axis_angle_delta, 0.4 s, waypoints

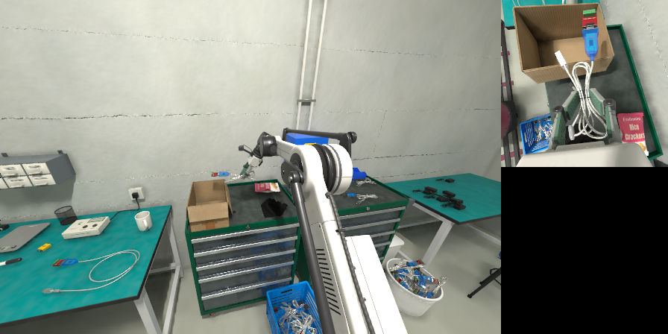R 932 41 1113, 23 48 -85, 97 -9 22, 21. Base. Head -12 23. Camera 70 181 1529, 90 -19 -38, -21 -98 0

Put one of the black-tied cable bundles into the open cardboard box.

position: 0.1 0.0 0.0; rotation: 0.99 0.08 0.09 0.2; gripper: 0.0
base: 0.0 8.6 -0.1
